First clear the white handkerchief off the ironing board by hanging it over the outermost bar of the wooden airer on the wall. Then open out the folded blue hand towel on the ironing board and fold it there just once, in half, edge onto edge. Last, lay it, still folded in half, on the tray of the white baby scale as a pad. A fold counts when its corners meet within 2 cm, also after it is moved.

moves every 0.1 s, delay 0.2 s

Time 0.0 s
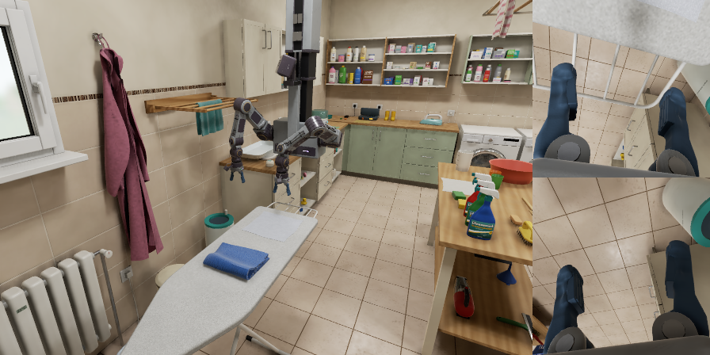C520 R453671694500600500411500546072e464556698 L520671645500600500411500546072e560574634

hold
R504501495500496500500 L503501497500505500500
R511502487500489500500 L507502492500512500500
R517504480500482500500 L511504488500518500500
R520504476500479500500 L512504486500521500500
R521504476500479500500 L513504486500522500500
R521504476500479500500 L513504486500522500500
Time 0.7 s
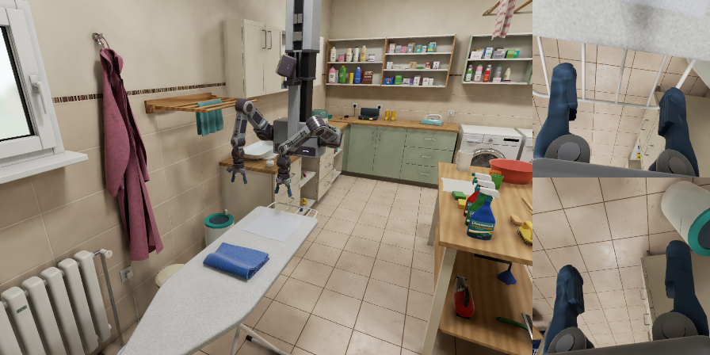C520 R456672690500600500407500536072e467557695 L521672643500600500417500556072e561573633

R521505476500479500500 L513504486500521500500
R521505476500479500500 L513504486500521500500
R521505477500479499500 L512504486500522500500
R521504476500479499500 L513505486500522500500
R521504476499479500500 L512505486500522500500
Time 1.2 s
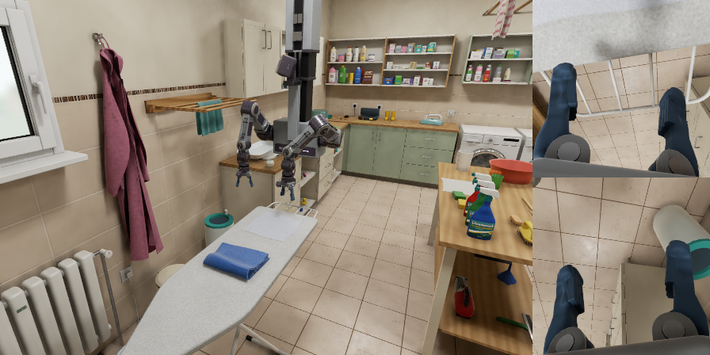C520 R466674679500600500400499502072e475559688 L528674636500600500442500582072e564572632

R520504476499479500500 L513504487500521500500
R520505476500479500500 L513504486500521500500
R520504476500479500500e508507493 L513504486500522500500
R521504476500479500500e503507494 L513504486499522500500
R521504476500479500500e499507495 L512504487500522500500
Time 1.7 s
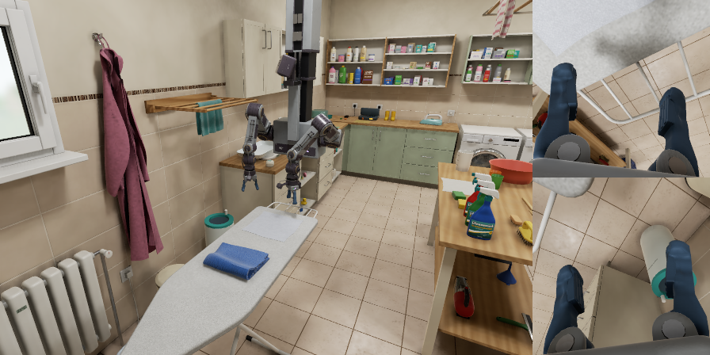C520 R474676669500600500404500473072e483562683 L533676630500600500469500595072e567571630

R520504476500479500500e500508494 L512504487500521500500
R520504476499479500500e500509494 L513505486500521500500
R521504476499479500500e501510493 L513504486500522500500
R521505476500479500500e502511492 L513505486500522500500
R521505476500479500500e503512492 L512504486500522500500
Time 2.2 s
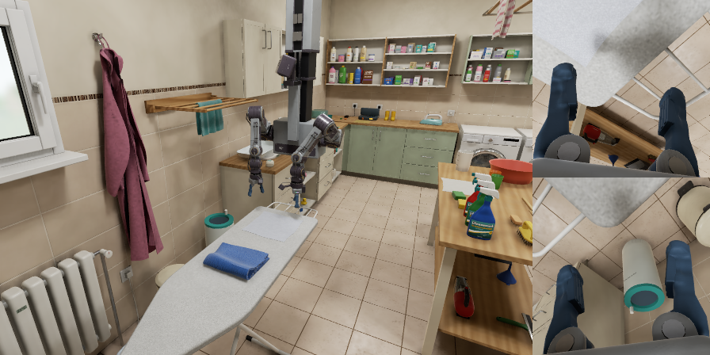C520 R484678658500600500419500441072e484565680 L539678624500600500505500600072e570571629

R520504476500479500500e503513492 L513504486499522500500
R520504477500479500500e504513492 L513504486499522500500
R520504476500480500500e505513492 L513504486500521500500
R516503481499484500500e504511493 L510504489500517500500
R510502489e502507496
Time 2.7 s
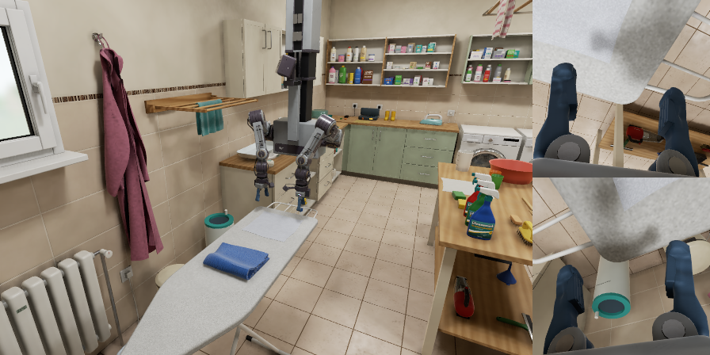C520 R492680648500600501439500420072e485570677 L544679618500600500535500594072e572571628

Re500502499
R500500500500499500500
hold
hold
hold
hold
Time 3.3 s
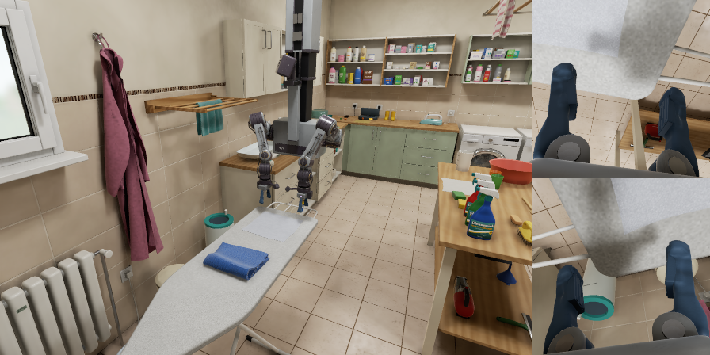C520 R496680643500600500452500412072e486573675 L546680616500600500548500587072e572571628

R499510491e495513495 L493509494
R497519482e495526490 L486519488
R496527475 L481526484
R496528474e499536489 L480527483
R497528474e500538490 L480527483
R498526476499501500500 L481526485500501500500
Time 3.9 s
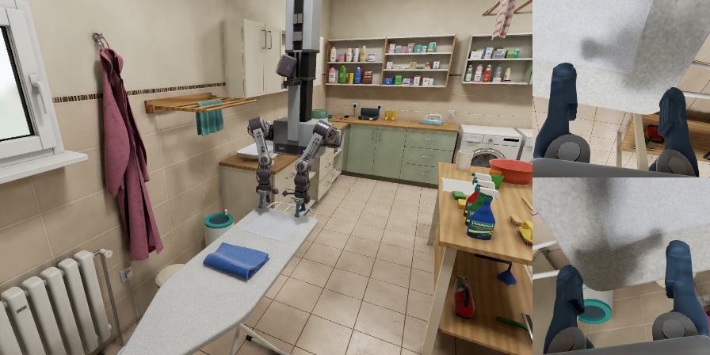C520 R495687637500600501452500412072e485580672 L542687612500600500548500587072e569577627

R498521483 L486521489
R500516492 L493516495
R500509498 L498509499
L500504500
hold
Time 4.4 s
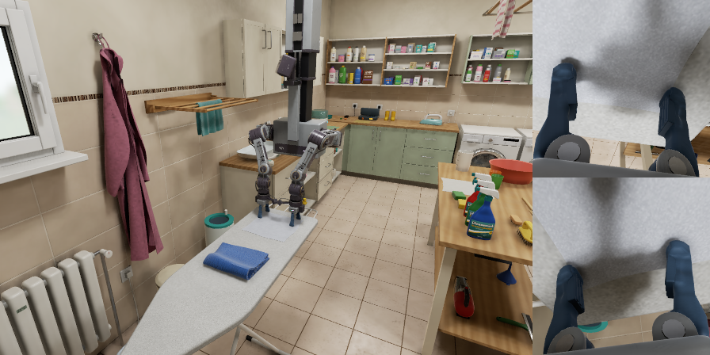C520 R494696630500600500451500413072e486594669 L536696607500600500549499587072e563589626

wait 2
R500501499500500500490 L500501500500500500490
R500501499500500500490 L500500499500500500490
R500500498500500500490 L499500499500500500490
R501500498500500500490 L499500499500500500490
R501501499500499500490 L499500501500500500490
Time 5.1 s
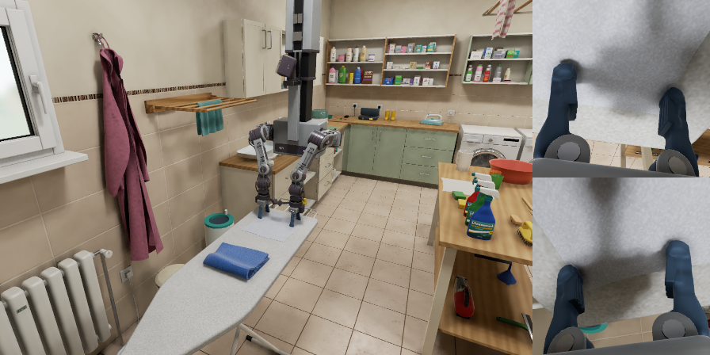C520 R494696630500600500451500413070e486594669 L535696607500600500549500587070e563590626

R501501499500499500490 L499501501500500500490
R501501499500500500490 L499501500500500500490
R501501499500500500490 L499501500500500500490
R501501500500500500490 L500501500500500500490
R501502499500500500490 L500501500500500500490
